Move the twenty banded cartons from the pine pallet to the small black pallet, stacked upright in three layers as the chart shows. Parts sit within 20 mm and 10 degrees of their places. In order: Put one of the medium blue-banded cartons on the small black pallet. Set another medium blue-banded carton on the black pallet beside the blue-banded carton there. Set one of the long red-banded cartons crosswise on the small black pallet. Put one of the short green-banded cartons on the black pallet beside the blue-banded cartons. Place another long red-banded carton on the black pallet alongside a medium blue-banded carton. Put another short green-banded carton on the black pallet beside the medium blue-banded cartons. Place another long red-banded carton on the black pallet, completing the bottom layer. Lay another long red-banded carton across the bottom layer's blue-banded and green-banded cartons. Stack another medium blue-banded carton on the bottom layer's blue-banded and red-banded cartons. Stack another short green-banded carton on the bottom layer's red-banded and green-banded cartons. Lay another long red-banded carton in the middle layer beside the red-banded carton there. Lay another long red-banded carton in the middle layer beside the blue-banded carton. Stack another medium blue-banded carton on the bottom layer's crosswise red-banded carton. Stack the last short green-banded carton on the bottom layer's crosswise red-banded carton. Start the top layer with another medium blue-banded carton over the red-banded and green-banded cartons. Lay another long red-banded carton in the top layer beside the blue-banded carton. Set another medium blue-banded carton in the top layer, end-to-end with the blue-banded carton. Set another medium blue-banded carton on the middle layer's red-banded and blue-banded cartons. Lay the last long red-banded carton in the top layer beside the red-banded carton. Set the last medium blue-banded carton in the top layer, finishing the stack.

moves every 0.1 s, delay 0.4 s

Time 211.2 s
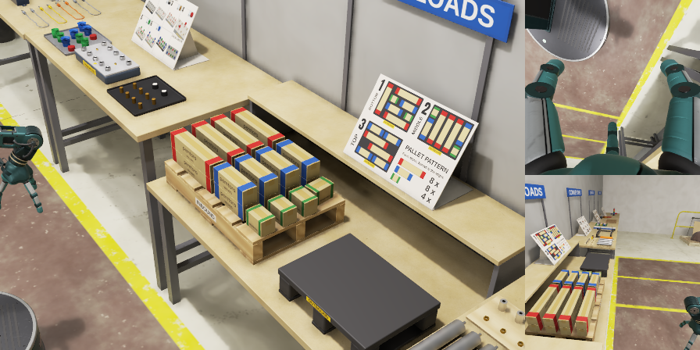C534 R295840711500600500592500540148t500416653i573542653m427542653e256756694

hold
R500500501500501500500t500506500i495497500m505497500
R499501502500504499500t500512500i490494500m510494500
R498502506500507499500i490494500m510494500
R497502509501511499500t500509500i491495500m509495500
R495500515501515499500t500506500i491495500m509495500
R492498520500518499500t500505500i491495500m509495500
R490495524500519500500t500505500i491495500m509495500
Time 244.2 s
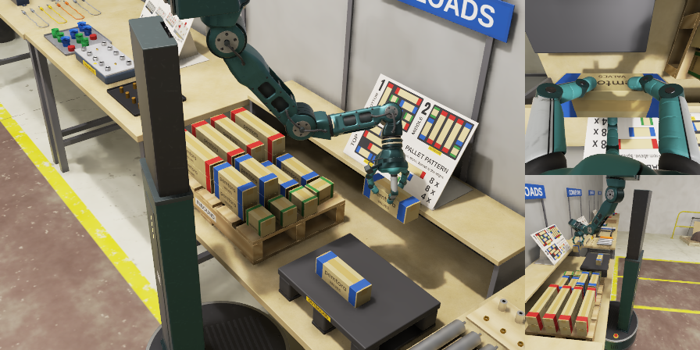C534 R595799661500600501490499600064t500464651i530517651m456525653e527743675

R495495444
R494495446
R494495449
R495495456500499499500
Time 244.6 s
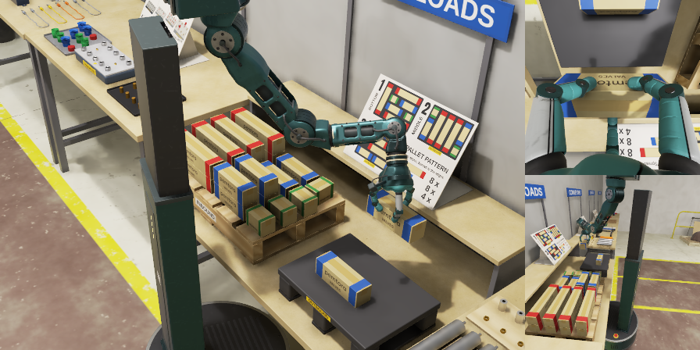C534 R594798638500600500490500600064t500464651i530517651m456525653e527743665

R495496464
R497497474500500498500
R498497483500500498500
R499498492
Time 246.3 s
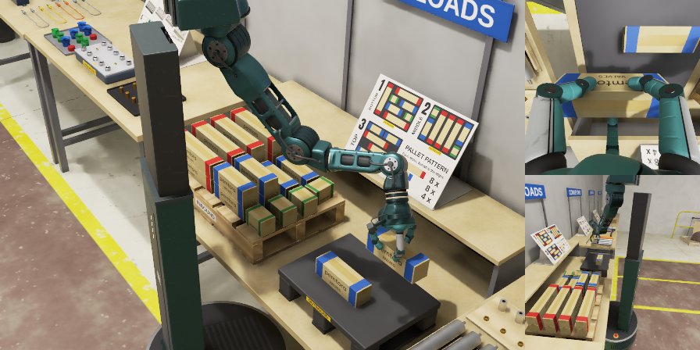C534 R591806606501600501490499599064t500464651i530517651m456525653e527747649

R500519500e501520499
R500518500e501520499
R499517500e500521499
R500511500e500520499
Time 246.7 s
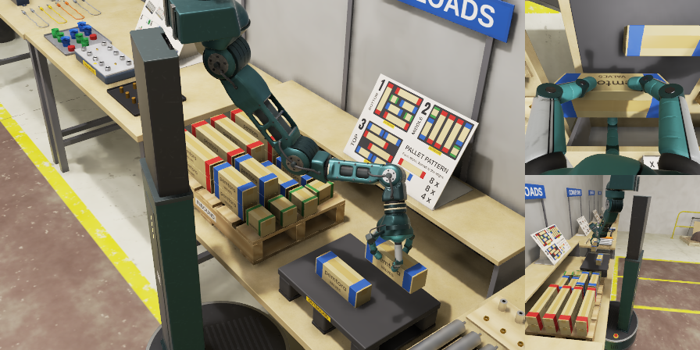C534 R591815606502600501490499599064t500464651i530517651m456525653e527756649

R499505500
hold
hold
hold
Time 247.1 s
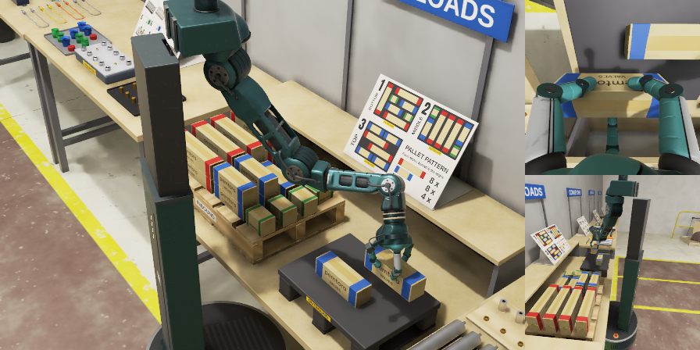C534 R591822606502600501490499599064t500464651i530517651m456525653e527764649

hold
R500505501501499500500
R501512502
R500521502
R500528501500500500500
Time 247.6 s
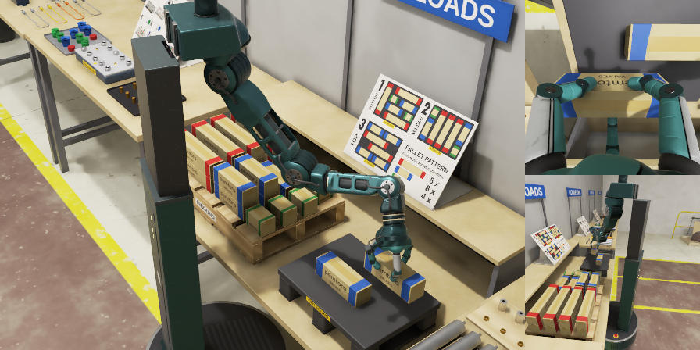C534 R590823606502600501490499599064t500464651i530517651m456525653e527767649

R500531501
R501528500
R500521500
R499513500
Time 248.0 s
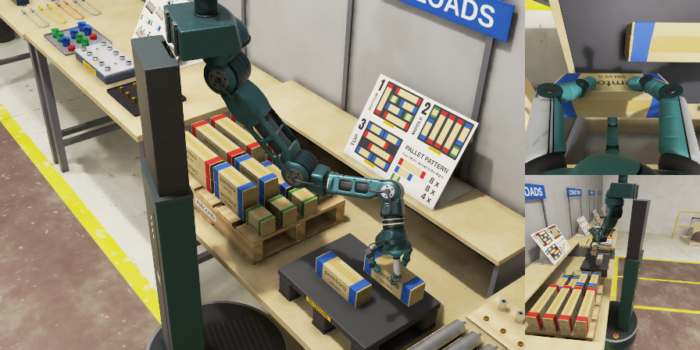C534 R591828607502600502489499599064t500464651i530517651m456525653e527767649

R499506500
hold
hold
hold
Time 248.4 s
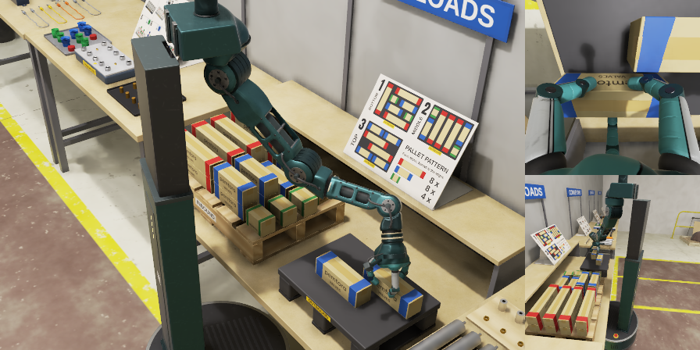C534 R591840607501600502489498599064t500464651i530517651m456525653e529765648

R500500500t500503499i493496498m520488496
R500499500t500493501i504502501m509495499
R500497500t500487502i512507502m501499500
R500493500t500486502i514508502m501500500
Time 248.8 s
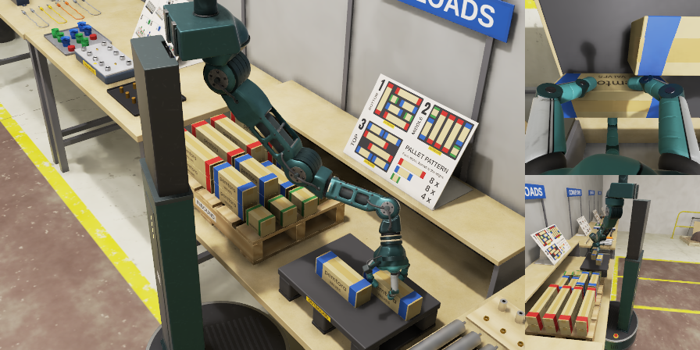C534 R591841607502600502489499599064t500464651i530517651m456525652e529765648

R500488501t500488501i513508501
R497480506499497501500t500495500i507504500
R493473513499493501500t500499500i501501500
R486474528499489501500t500502500
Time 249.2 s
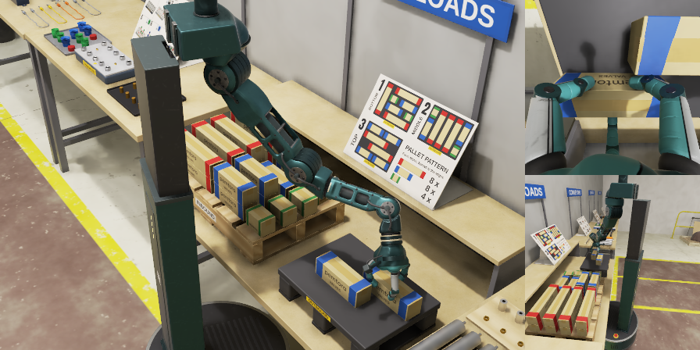C534 R591841607501600502489498599071t500458652i534519652m456525653e529765648

R479479541500485501500i498499500
R474486550500484501500
R473490551500484500500
R472493552500485501500
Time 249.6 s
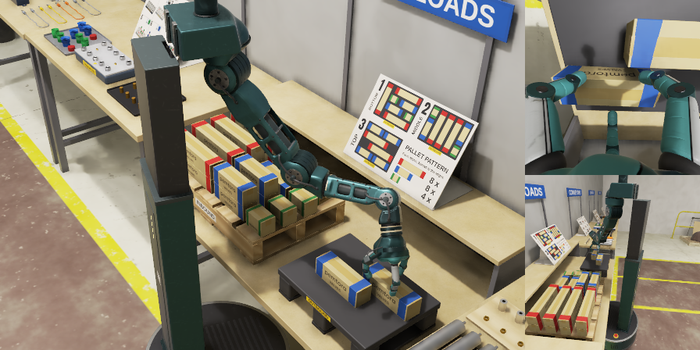C534 R590833609501600501484499599087t500448653i545526653m456525653e525769651

R472495551500485501500
R472495550501485501500
R471495550501486501500
R471495551501486501500
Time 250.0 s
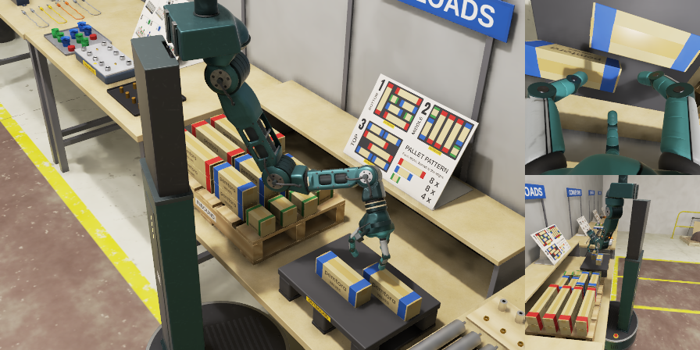C534 R580826628501600500464501593084t500450653i544525653m456525653e511780661

R471496551501486500500
R471496551501485500500
R470496550501486501500
R470495550501486501500
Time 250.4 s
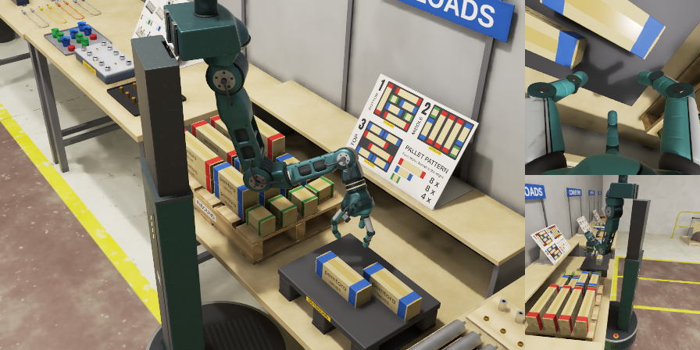C534 R569823648500600499445501584084t500450653i544525653m456525653e496785669

R470495551501485501500
R470495550501485501500
R470495550501485501500
R470495550501485501500
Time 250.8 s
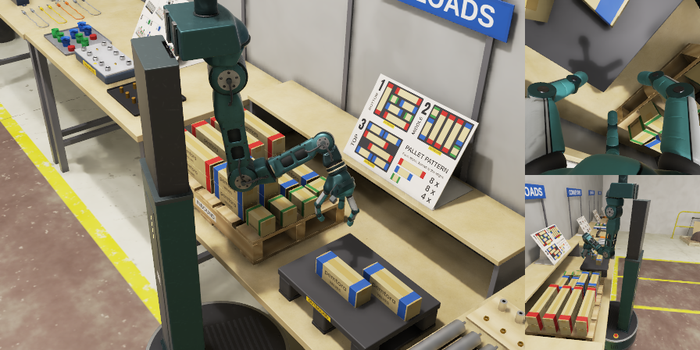C534 R557821669500600499430501571084t500450653i544525653m456525653e483787672

R470495550501485501500
R469495549501485501500
R469495549501486501500
R468495550501486501500
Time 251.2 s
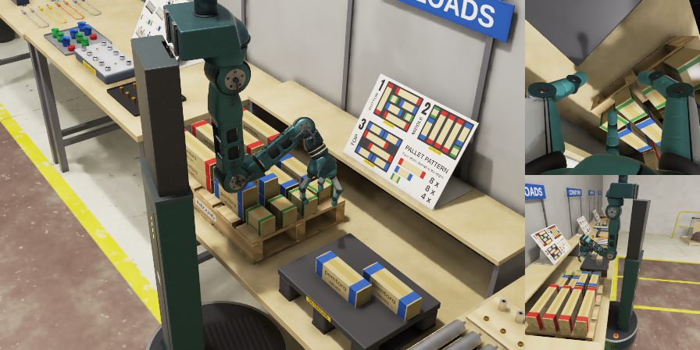C534 R544819690500600499416501555084t500450653i544525653m456525653e476787671

R468496550501485501500
R468496550501485501500
R468496549501485501500
R467496550501485501500
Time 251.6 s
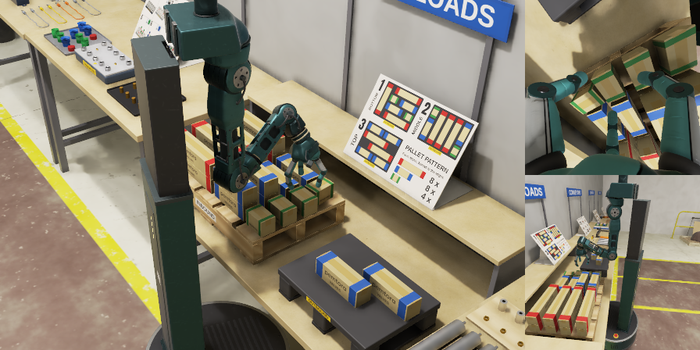C534 R532817710500600499407500536084t500450653i544525653m456525653e477787671

R467497549501486501500
R466497549501486500500
R466497549501486500500
R466497548501485501500
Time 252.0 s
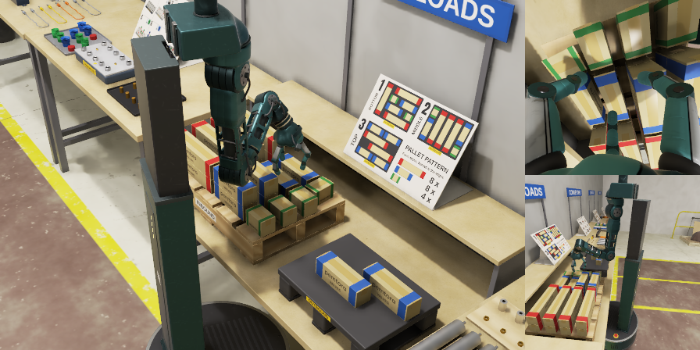C534 R519815730500600499401500516084t500450653i544525653m456525653e479787678

R466498547500485501500
R465498547500486501500
R465498548501486500500
R466499547501485500500
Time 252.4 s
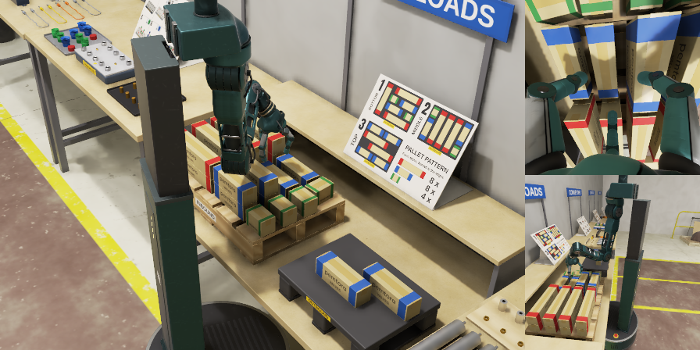C534 R505813750501600500400501495084t500450653i544525653m456525653e479785690

R466499546501485500500
R466500545501485501500
R467502543501485501500
R473505537501485501500
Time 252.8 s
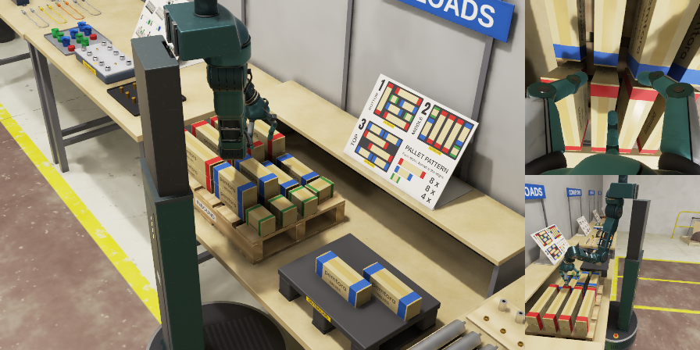C534 R491813769500600499403500475084t500450653i544525653m456525653e476780704

R479508528501487501500
R487509518501491500500
R493507510501494500500
R497504504
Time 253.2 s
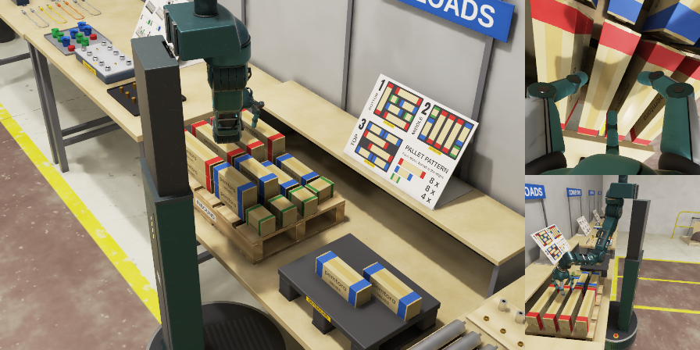C534 R477813788500600499411500455084t500450653i544525653m456525653e470773718

hold
hold
hold
hold
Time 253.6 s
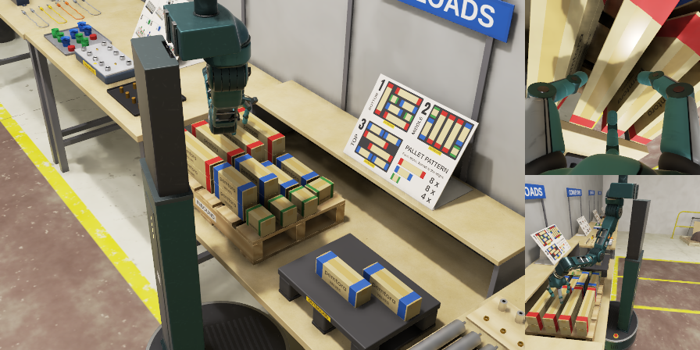C534 R471816797500600499418500442084t500450653i544525653m456525653e467769723

hold
R501504500500499500500t500495500i504502500m496502500
R501509500
R501515500t500496500
R501518500
R501517501
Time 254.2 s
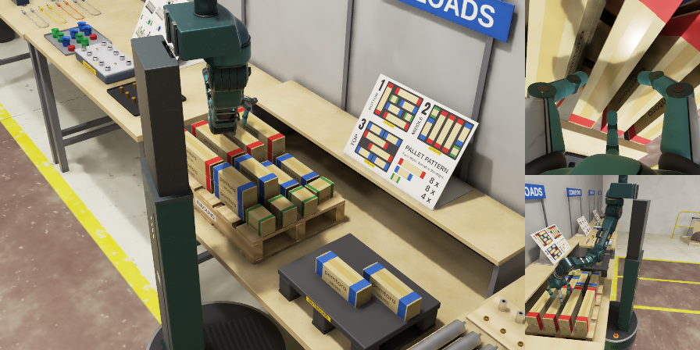C534 R470817797500600500419500442084t500450653i544525653m456525653e467769723

R500512500
R500505500
hold
R500500500
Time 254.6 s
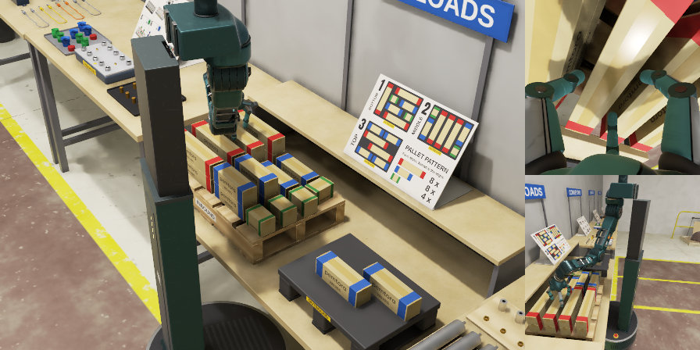C534 R471822797500600500419500441092t500445653i547527653m453527653e468769722

hold
Rt500503500i498499500m502499500
Rt500508500i493496500m507496500
Rt500512500i490494500m510494500
Rt500512500i490494500m510494500
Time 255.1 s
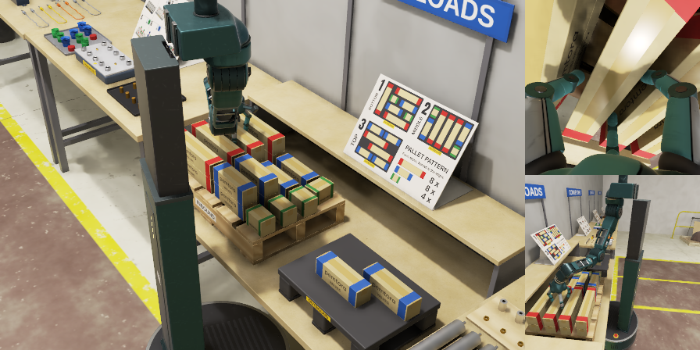C534 R471825798500600500419500441093t500445653i547527653m453527653e468770722

Rt500499500i490494500m510494500
Rt500502499i499499499m501499499
Rt500509498i491495498m509495498
Rt500519496i485491495m515491495
R501499501t500523495i479487493m521487493
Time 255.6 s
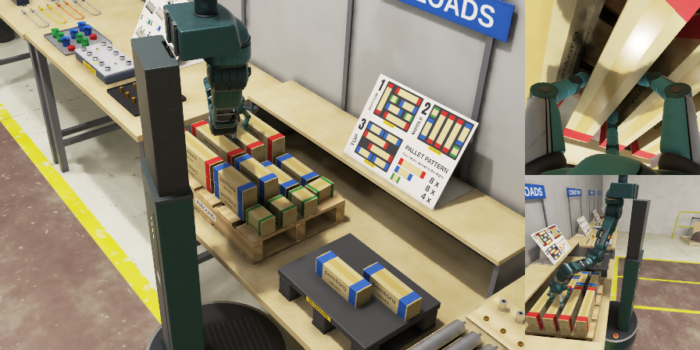C534 R471825798500600500419500441078t500452653i541523653m460523653e468770722

R501493500i480488494m519488494
R500485500t500521495i483489495m517489495
R500473500i486490496m513491497
R500464500i488490496m512490496
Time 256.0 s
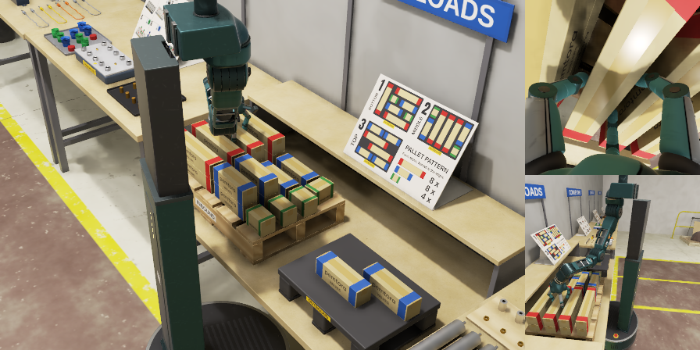C534 R471825797500600500419500441073t500452652i537522652m463521652e468770722

R501460498500501500500i484491495m516491495
R505462494500503500500
R516470481500508500500
R527480467500513499500
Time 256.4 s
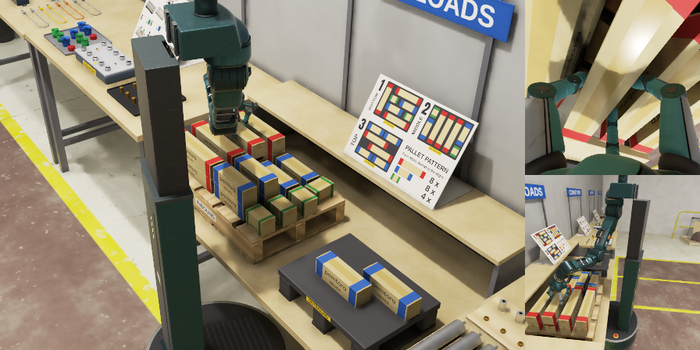C534 R471820797500600500419500441067t500450652i533519651m467519651e468769722

R534489458499514500500
R536493456499513500500
R537497455499512500500
R536499455500512499500
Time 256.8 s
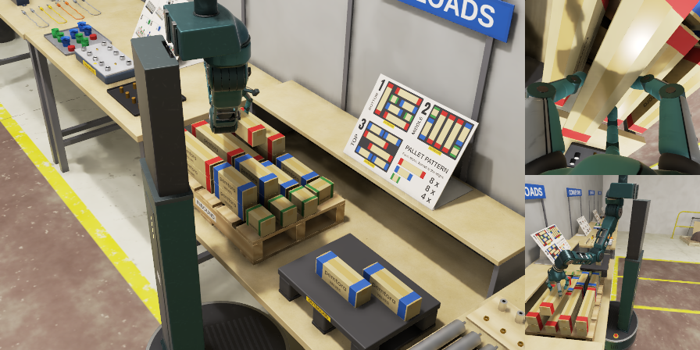C534 R473805795500600500416500445065t500449652i531518651m469518651e468769723

R536500455500512499500
R535501455499512499500
R535502455499512500500
R534502454500512499500t500524496i487491495m513491495
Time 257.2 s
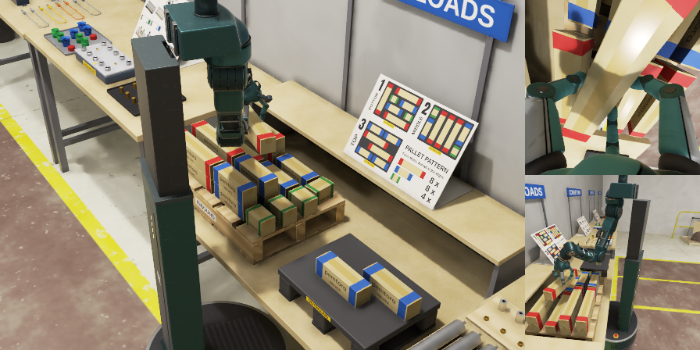C534 R488802777499600500407499462065t500449652i531518651m469518651e474777712

R532503453500512499500i487491495m513491495
R531503452499512499500i487491495m513491495
R529505451499513500500i487491495m513491495
R527506451499515500500i487491495m513491495
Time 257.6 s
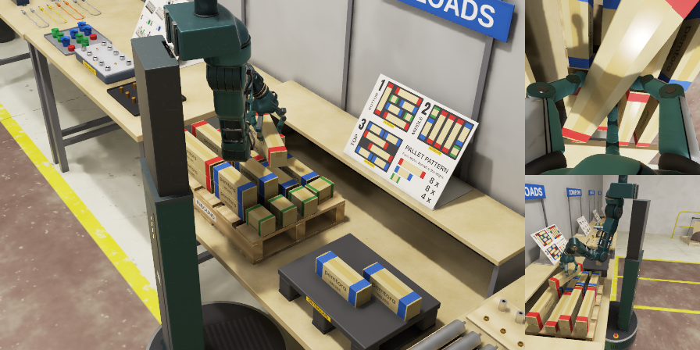C534 R502803758499600501402500479065t500449652i531518651m469518651e479782700

R526507450499516499500i488491495m512491495
R524507450499516499500i488491495m512491495
R522507449499516499500i488490495m512490495
R521508448499517499500i488490496m512490496
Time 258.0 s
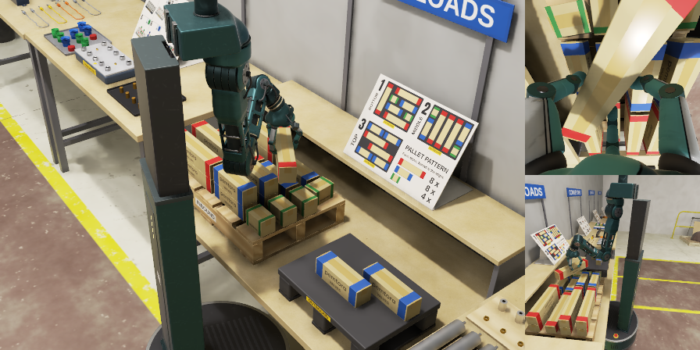C534 R515805738499600501400499496065t500449652i531518651m469518651e481786686

R520508448499518499500i489490496m511490496
R519509448500518500500i489490496m511490496
R519509447500518500500i489490496m511490496
R519509447499518499500i489490496m511490496
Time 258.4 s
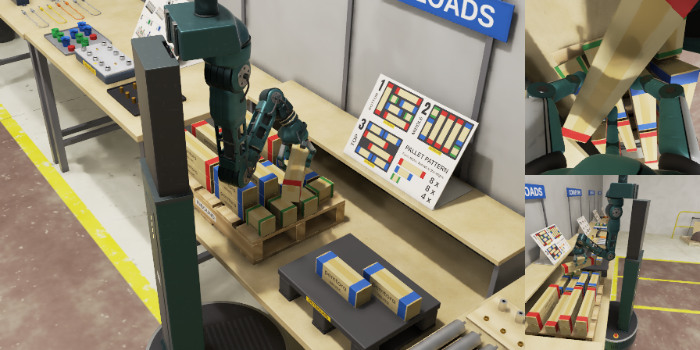C534 R525808717499600500402499519064t500449653i530518651m469518651e479787674

R518509447498519499500i489490496m511490496
R517510448498519499500i489489496m511489496
R516512450499519499500i489489496m511489496
R515513453498518498500i489489496m511489496
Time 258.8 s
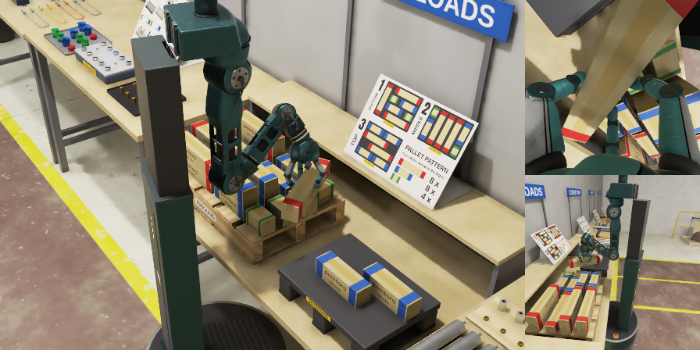C534 R533812696499600501410498544064t500449653i530518651m469518651e472787667

R512513462498516498500i489489495m511489495
R509512472498513499500i490489495m510489495
R506510482498509499500i490489495m510488495
R504507490498506499500i490488496m510488496
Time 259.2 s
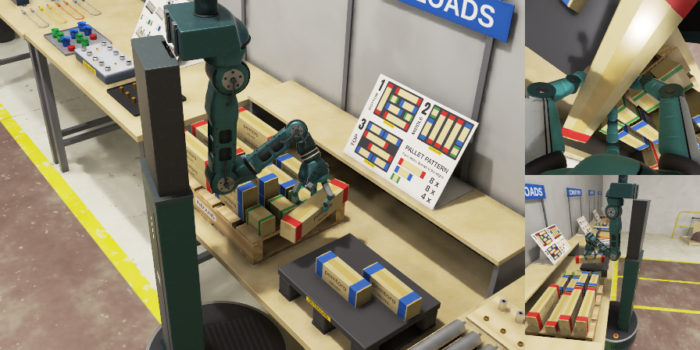C534 R539817674499600501425499566064t500449653i530518651m469518651e469787669

R501503496499503499500i490488496m510488496
Ri490488496m510488496
R500498500t500524495i490488496m510488496
Ri490488496m509488496
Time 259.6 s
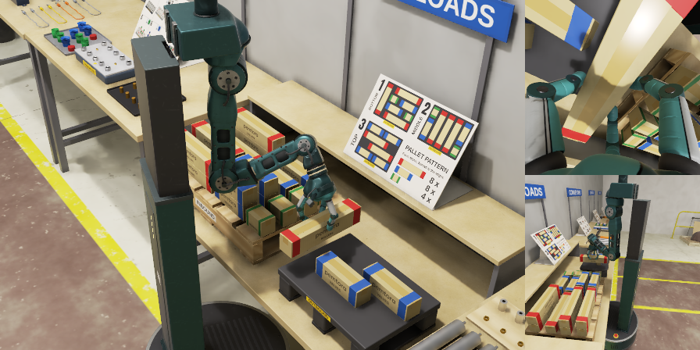C534 R543822661500600499439501579064t500449653i530517651m470518651e470787670

Ri491488496m509488496
Ri491488496m509488496
R500502500i491488496m509488496
R500507501i491488496m509488496
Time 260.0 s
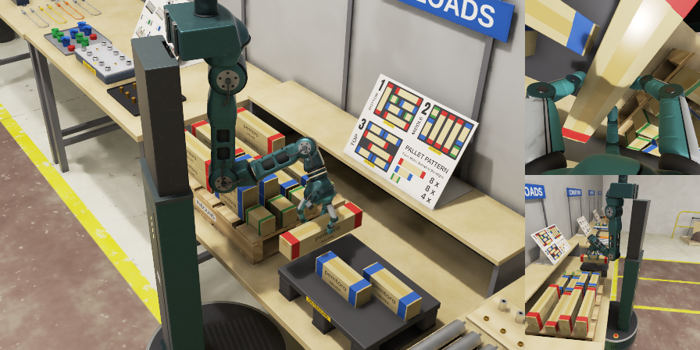C534 R544823660501600499441501581064t500449653i530518651m470518651e470787670

R500516502i491488496m509488496
R500525501499500500500i491488496m509488496
R500529500i491488496m508488496
R499529500i492488496m508488496
R499524500i492488496m508488496
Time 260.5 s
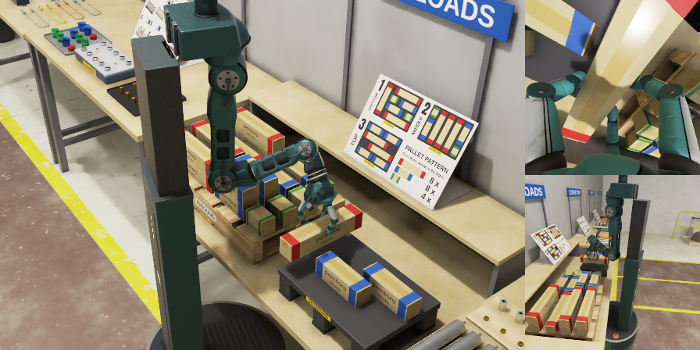C534 R544825660501600499441502581064t500449652i530518651m470518651e470787670

R499518500i492488496m508488496
R500509500i492488496m508488496
R500503500i492488496m508487496
Ri492487496m508488496
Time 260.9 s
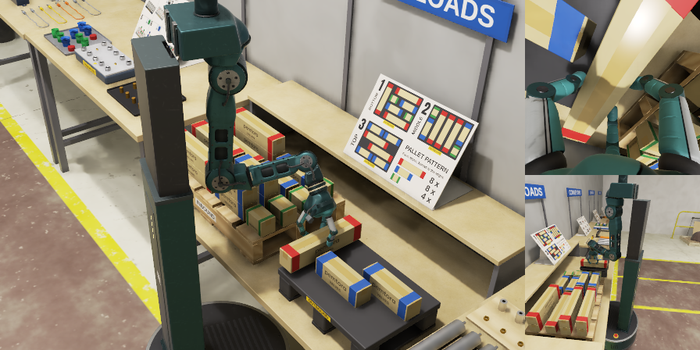C534 R544838661500600498441502581064t500449652i530518651m470518651e468787670

Ri492487496m507487496
Ri493487496m507487496
Rt500501500i507504500m493504500
Rt500501500m492504500
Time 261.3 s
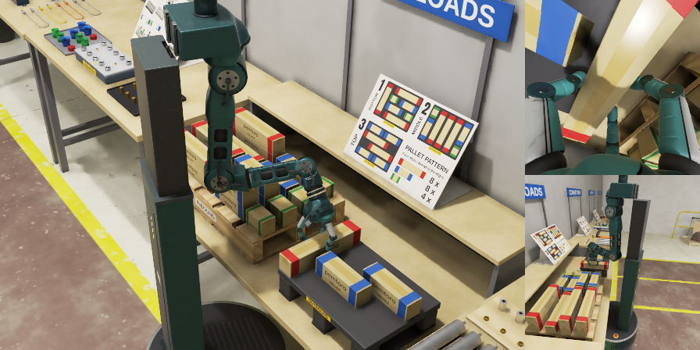C534 R544841660501600498441502581064t500449652i530518651m470518651e467787670

Rt500501500i508505500m492505500
Rt500501500i509505500m491505500
R500501501i506503500m495503500
Ri501501500m499501500
Rt500501500i498499500m502499500
Rt500501500
